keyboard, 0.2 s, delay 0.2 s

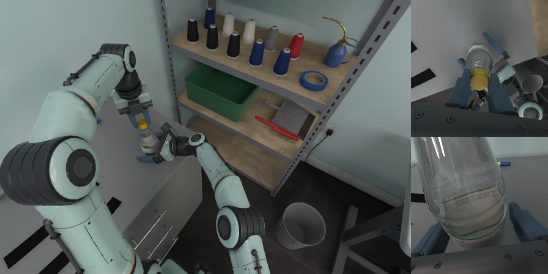R -225 660 446, -92 35 19, 20 0 98, 94. L -205 505 442, 0 100 1, 92 -1 38, 30. Camera 723, 0 80 60, 100 0 0

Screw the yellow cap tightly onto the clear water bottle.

L> q6 x10
